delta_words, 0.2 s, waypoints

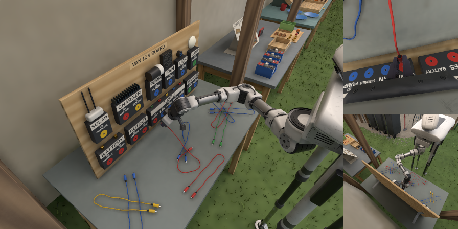R -53 838 822, -42 85 31, -60 0 -80, 12. Base. Camera 946, -1 68 73, 100 1 0

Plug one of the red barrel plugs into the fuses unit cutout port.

R left 14 up 1 away 10 tipaway 0 close 12
